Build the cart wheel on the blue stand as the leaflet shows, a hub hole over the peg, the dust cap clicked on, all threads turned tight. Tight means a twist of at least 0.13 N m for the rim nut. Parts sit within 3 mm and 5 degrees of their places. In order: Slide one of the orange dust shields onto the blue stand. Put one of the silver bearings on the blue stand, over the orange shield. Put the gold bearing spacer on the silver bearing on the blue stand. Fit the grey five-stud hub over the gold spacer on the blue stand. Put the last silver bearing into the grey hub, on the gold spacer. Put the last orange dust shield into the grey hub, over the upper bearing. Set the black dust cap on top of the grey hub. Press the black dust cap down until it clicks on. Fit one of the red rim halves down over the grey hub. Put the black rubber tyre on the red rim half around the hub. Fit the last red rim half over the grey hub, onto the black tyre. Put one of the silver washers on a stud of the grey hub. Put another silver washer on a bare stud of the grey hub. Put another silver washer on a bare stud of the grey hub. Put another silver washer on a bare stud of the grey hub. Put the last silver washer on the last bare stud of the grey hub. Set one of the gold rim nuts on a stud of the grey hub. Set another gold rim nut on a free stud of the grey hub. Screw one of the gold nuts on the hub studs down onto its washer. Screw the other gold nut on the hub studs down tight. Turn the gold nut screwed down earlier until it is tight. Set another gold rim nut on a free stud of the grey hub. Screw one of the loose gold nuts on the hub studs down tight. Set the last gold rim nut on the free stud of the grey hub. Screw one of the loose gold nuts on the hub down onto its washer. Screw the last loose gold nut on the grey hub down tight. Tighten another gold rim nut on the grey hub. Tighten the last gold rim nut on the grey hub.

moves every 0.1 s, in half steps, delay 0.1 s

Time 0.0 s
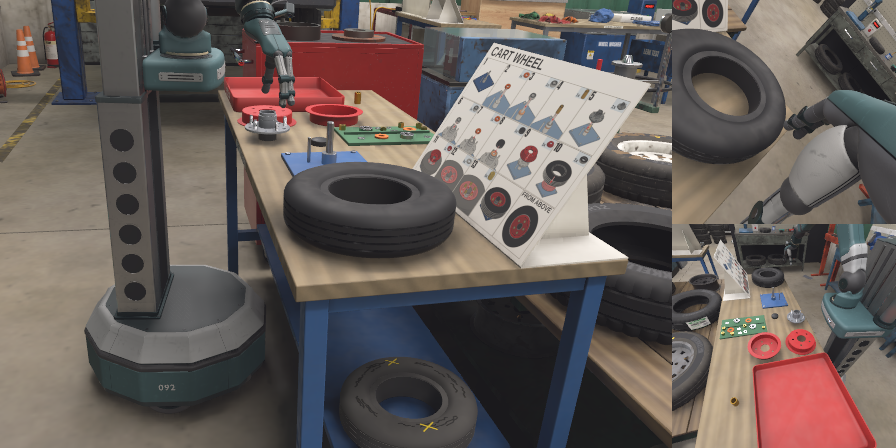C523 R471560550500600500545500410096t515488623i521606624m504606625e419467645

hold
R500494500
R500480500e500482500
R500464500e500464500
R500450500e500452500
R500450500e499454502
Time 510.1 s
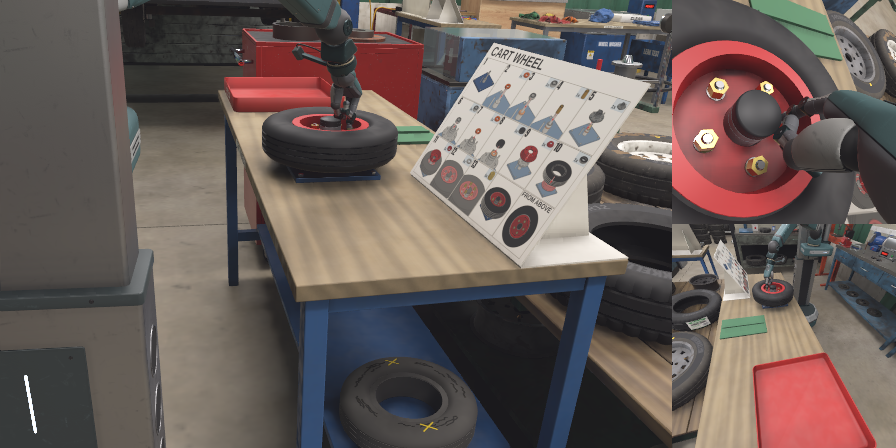C523 R505587597488598483556521580000t533578595i530611621m505540564e451495514

R512502479500504500500
R505500475i498498501
R498498477500502500500
hold
R495500493i500496501
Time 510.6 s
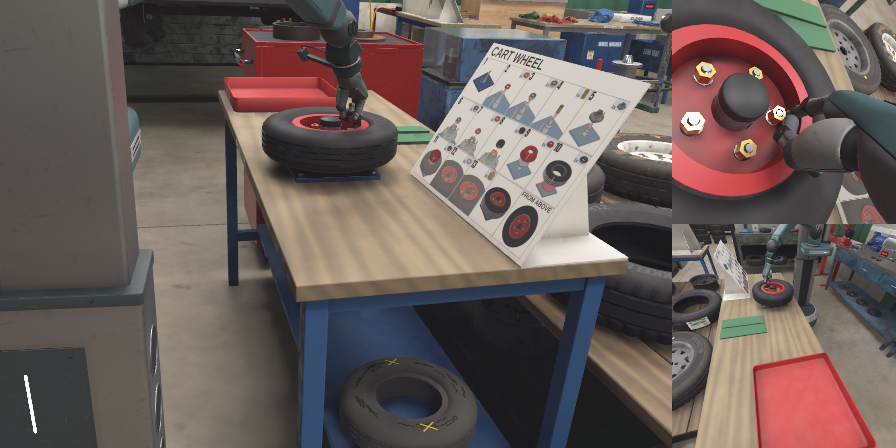C523 R506587593488598483558521579000t533578595i527613620m505540564e452491512

R497500500i501495502
Ri501495502
R497500500i502495501
R490500497
R484500495500498500500i502499500
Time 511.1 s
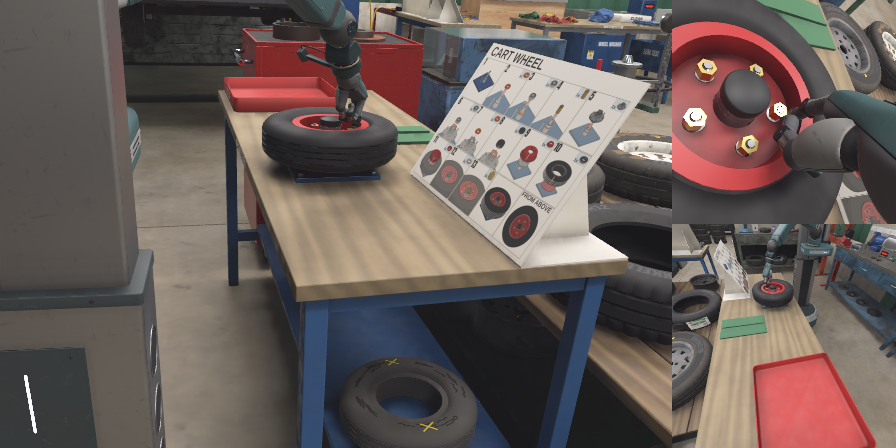C523 R506587592488598483558521579000t533578595i527607622m505540564e452490512

R478500495i502499500
R477498502500496500500i503499500
R480490512i503500500
R485484516500496500500i501503499
R491488521500496500500i499504499
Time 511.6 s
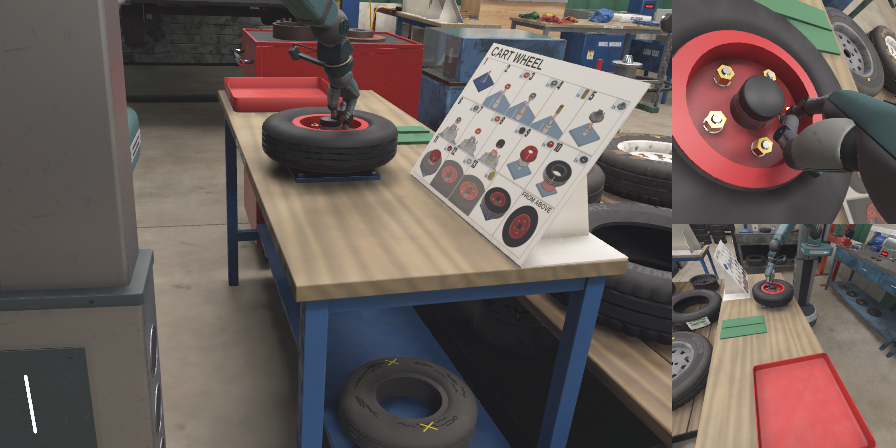C523 R501585593488598483556521580000t533578595i530606622m505540564e450488512

R498500524
R511512522
R520514516
R525510505500502500500
R524504496500504500500
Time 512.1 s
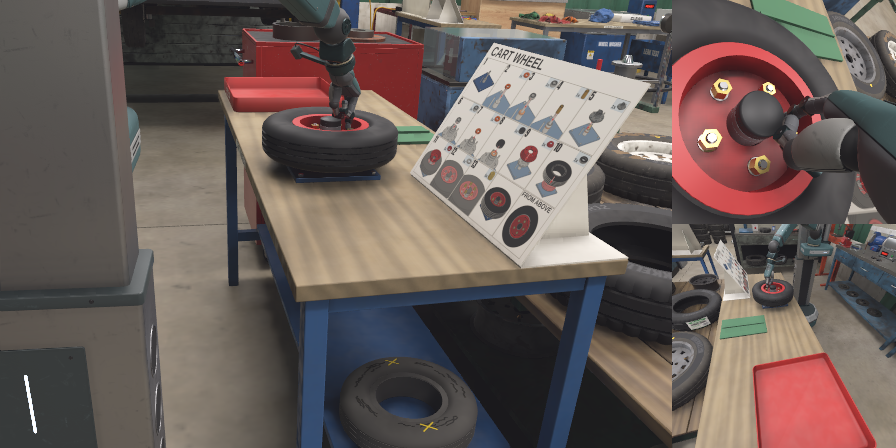C523 R504587598488598483555521581000t533578595i530610621m505540564e451495514

R519500487500504500500
R515500479500504500500i498499501
R507500475500504500500
R497500475i497497502
R489500478i498494503
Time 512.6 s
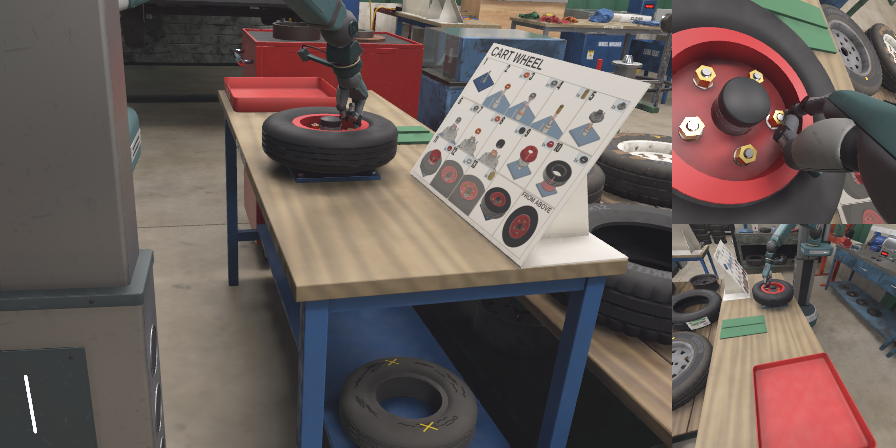C523 R507587594488598483558521579000t533578595i528614620m505540564e452492512

R481500485
R478500492500498500500i501493503
R474498500500496500500
R477490509i502496501
R480484518500494500500i503499499
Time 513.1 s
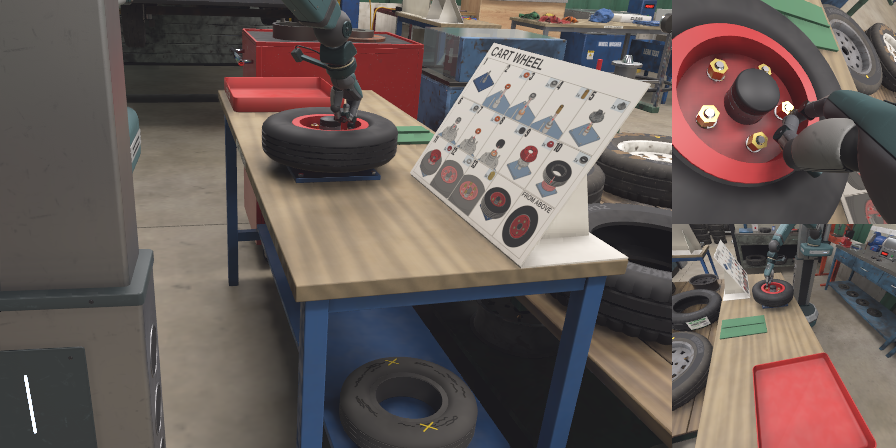C523 R502586592488598483557521580000t533578595i527606623m505540564e450488512

R488490524i502502499
R497500526i501504498
R508510522
R517512517i500502499
R525510505500502500500
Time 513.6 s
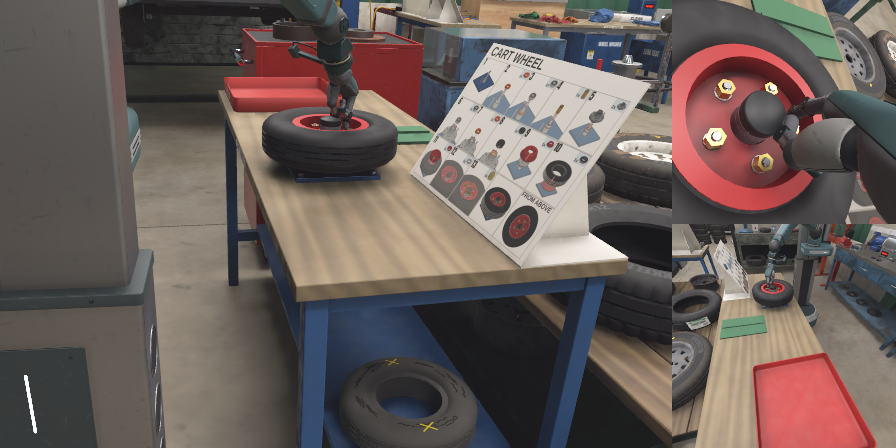C523 R503586597488598483555521581000t533578595i529609621m505540564e450493514

R525506495500504500500
R521500486500504500500
R514500480500504500500
R506500477i498498501
R497500475
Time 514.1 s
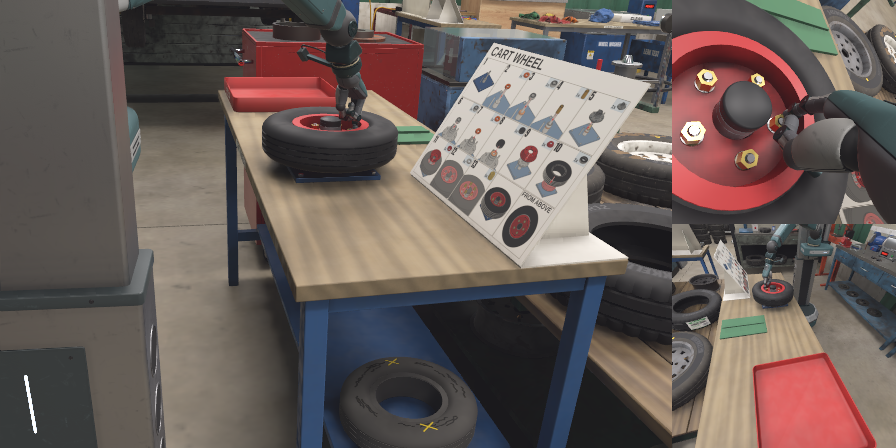C523 R507587595488598483557521579000t533578595i530614620m505540564e452493513

R488500477i498496502
R483500483i499495503
R478500492500498500500i500493503
R476500501500496500500
R477490509i502498501
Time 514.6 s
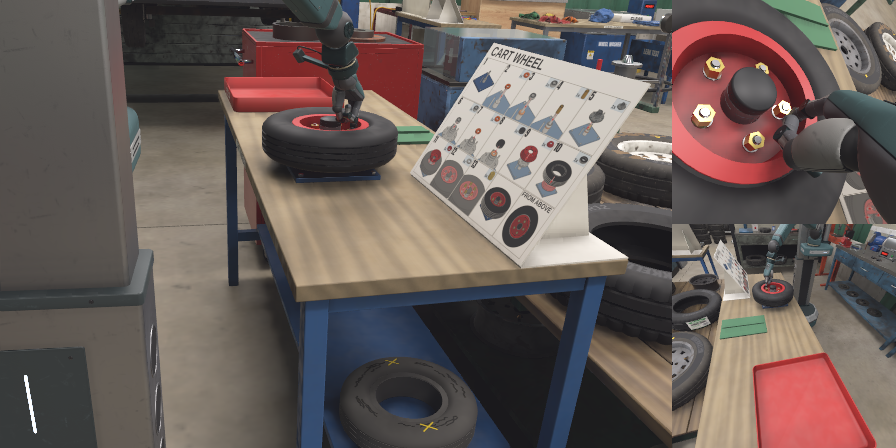C523 R504587591488598484557520579000t533578595i525608622m505540564e451488511

R478484518499494502500i503498500
R484488526i503498500
R496500527500496500500i502501499
R509510523i501503499
R519512515500500500500i500504499
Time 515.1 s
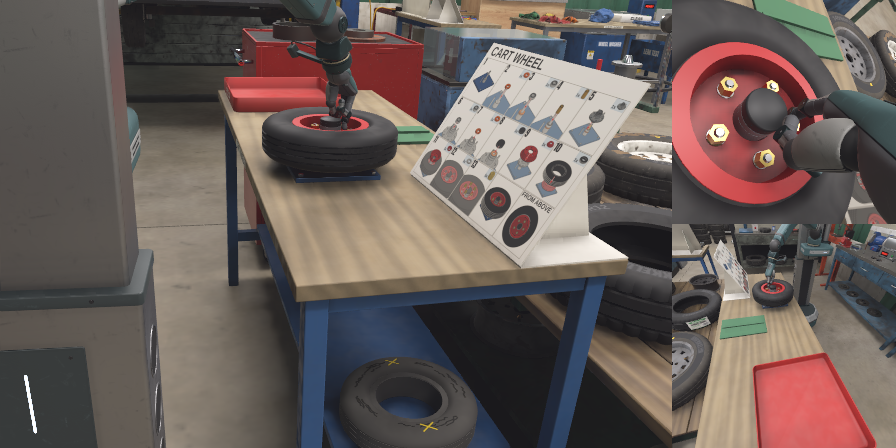C523 R502586597488598483555521581000t533578595i529607622m505540564e450491514

R525510505500504500500
R525506495i499502499
R521500486500504500500
R515500479500504500500
R505500475i498498501
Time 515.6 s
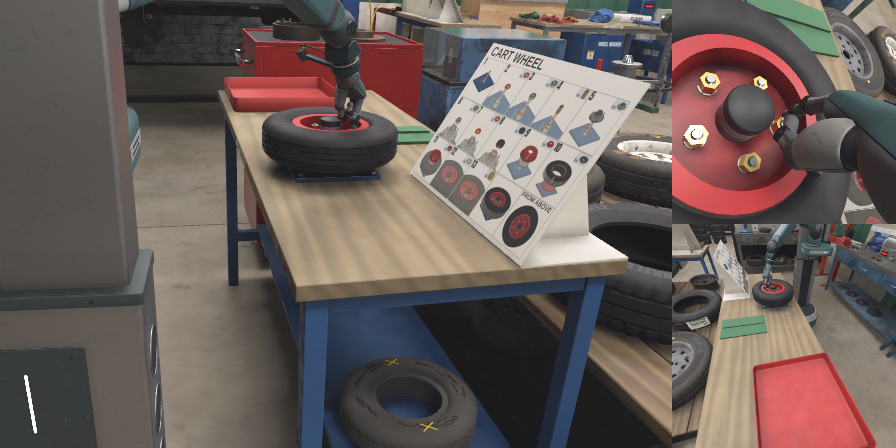C523 R506587596488598483557521580000t533578595i530613620m505540564e452495514

R497500475500502500500
R489500478i498496502
R481500485i499494502
R477500494500498500500i500493502
R476498501500496500500i501494502
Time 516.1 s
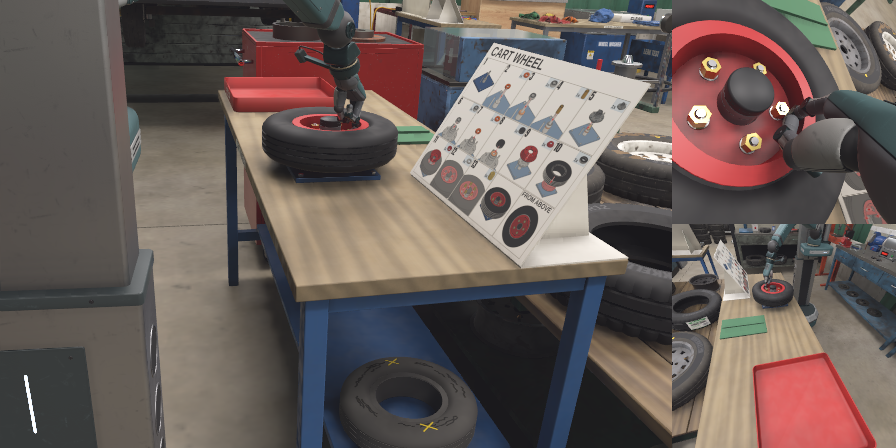C523 R505587591487598484558521579000t533578595i526611621m505540564e452490512

R478490511
R479484519500494500500
R487488523i503501500
R495500525i502503499
R508510522i501503499
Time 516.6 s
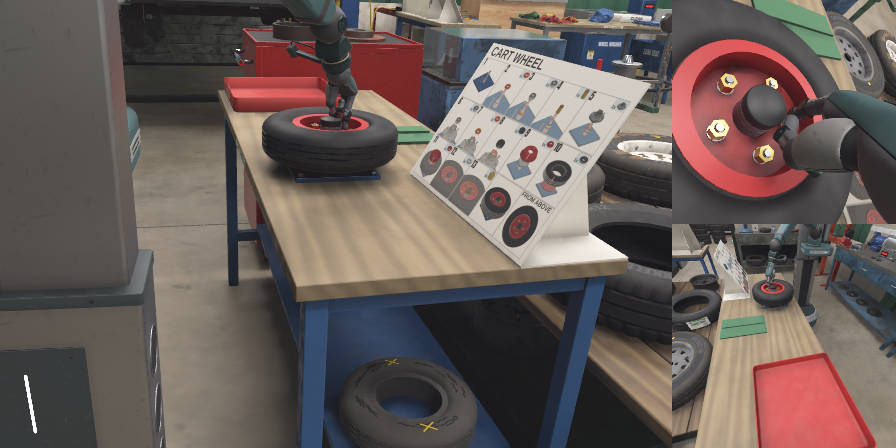C523 R501585595488598483555520581000t533578595i529608622m505540564e449490513

R517514517
R526510506500502500500
R527504496500504500500
R521500486500504500500
R512500479500504500500
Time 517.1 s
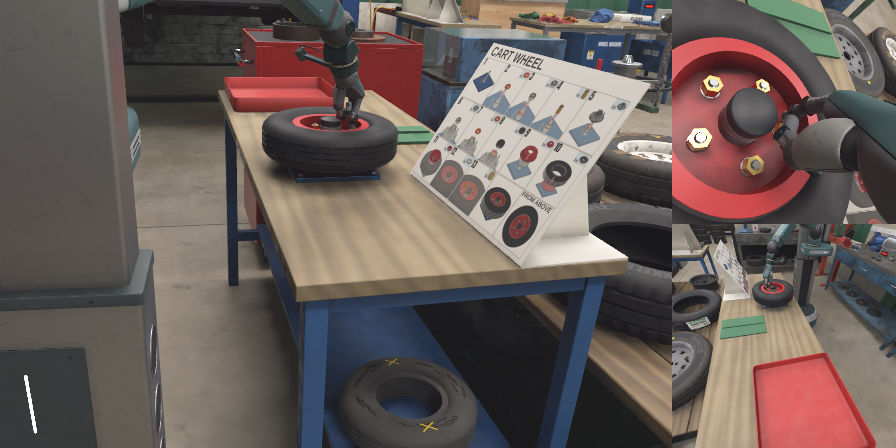C523 R506587597488598483557521580000t533578595i530611621m505540564e452495514

R503500477i499498501
R498500477
R495500483i499495502
R495500493i499494503
Ri500494502
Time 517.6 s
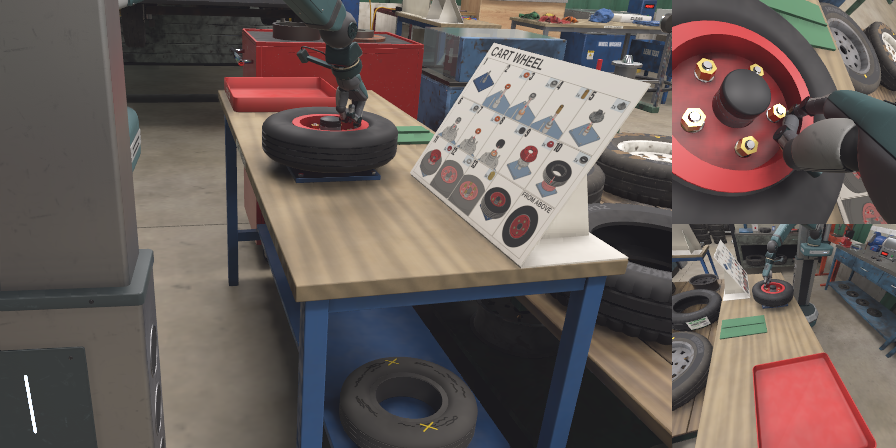C523 R507587592488598484558520579000t533578595i528612620m505540564e452491512

Ri501495502
R497500500
R491500495i502500500
R485500493i502500500
R478498495500498500500
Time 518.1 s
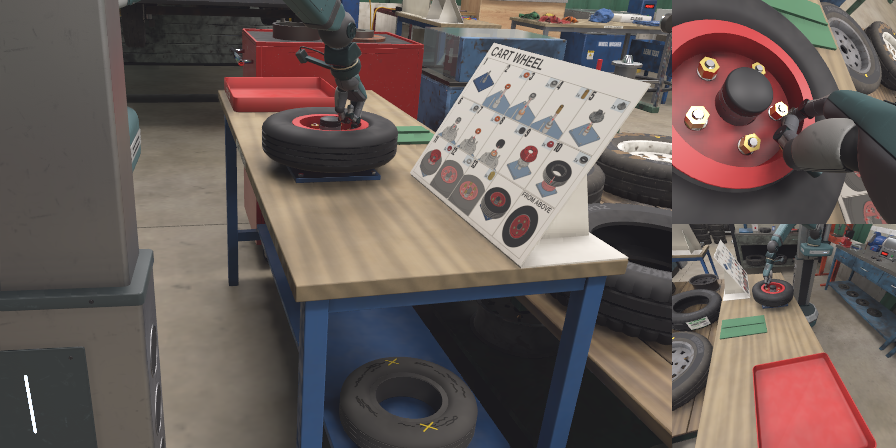C523 R505588591488598483558521579000t533578595i528606623m505540564e452490512

R477498502500496500500i502501499
R480490512
R483484517500496500500i501503499
R491488521500496500500i500503499
R498500524
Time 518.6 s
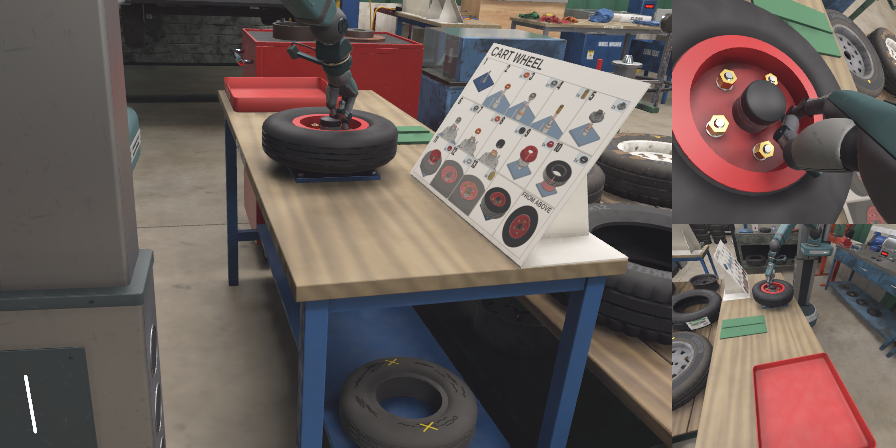C523 R501585594488598483555521581000t533578595i530609622m505540564e449488512

R511512522
R520514516500502500500
R525510505
R524504496500504500500i499500500
R519500487
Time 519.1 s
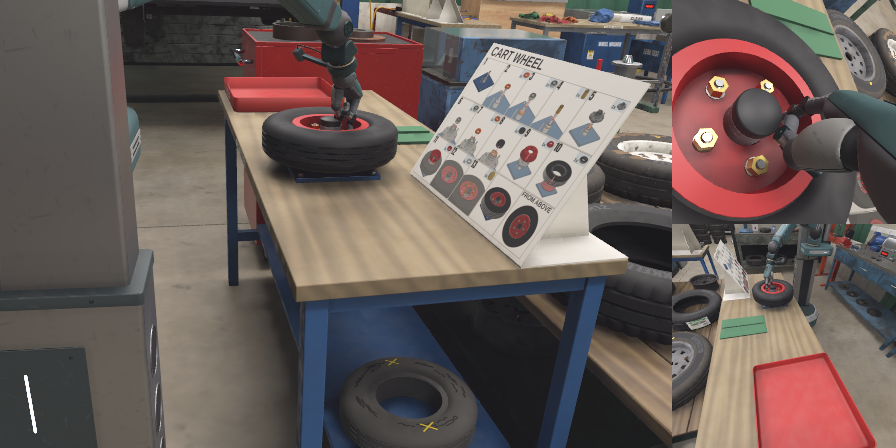C523 R505587597488598483556521580000t533578595i531611621m505540564e452495514

R515500479500504500500i497499501
R507500475
R497500475i497496502
R489500478
R481500485i499493502
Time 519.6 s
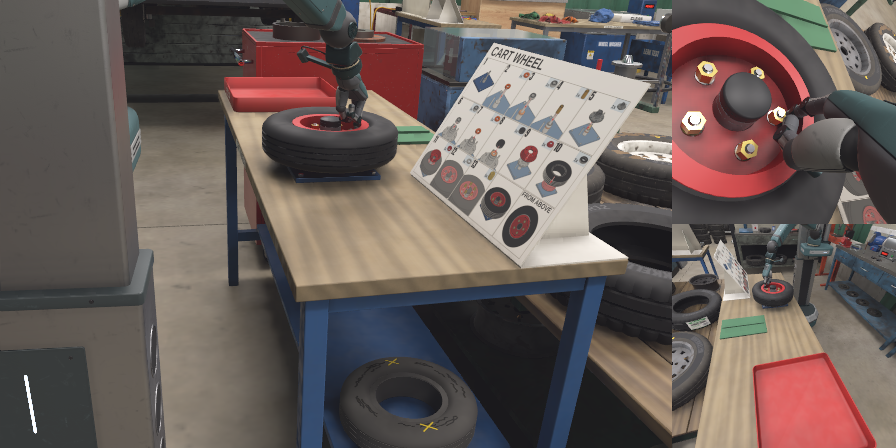C523 R506588593488598483558521579000t533578595i527614620m505540564e452492512

R478500492i501493502
R476500501500496500500
R478492511
R479484519500494500500i503498501
R487488523i502501500
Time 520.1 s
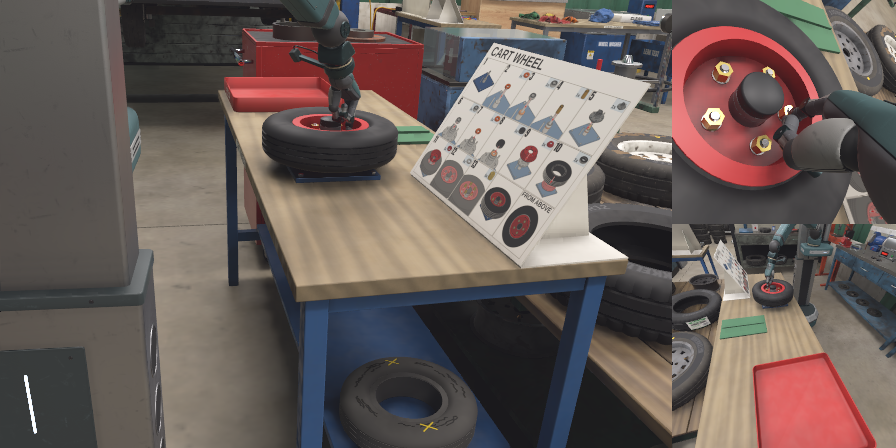C523 R501586593488598483556520580000t533578595i527606622m505540564e450488512

R495498525i501503499
R508510522
R517514517
R525510505500502500500i500501500
R525504495500504500500i500501500
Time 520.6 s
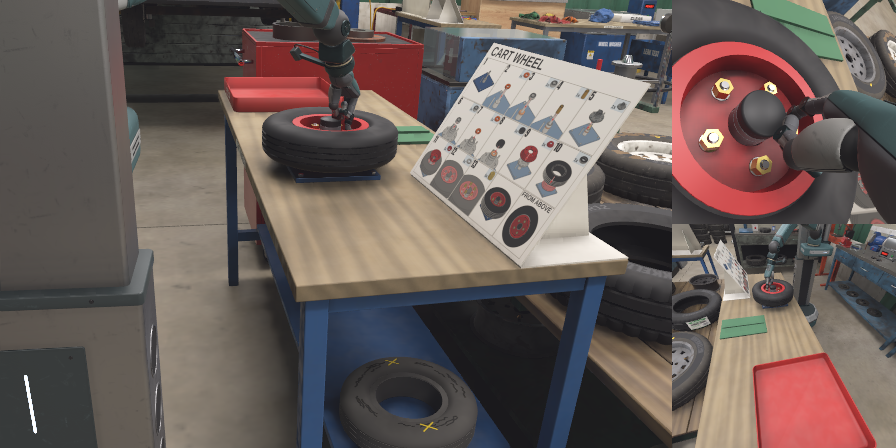C523 R504588598488598483556521580000t533578595i529610621m505540564e451494514

R521500486500504500500
R515502479500504500500
R506500477i499498501
R496500476
R488498480i499495502
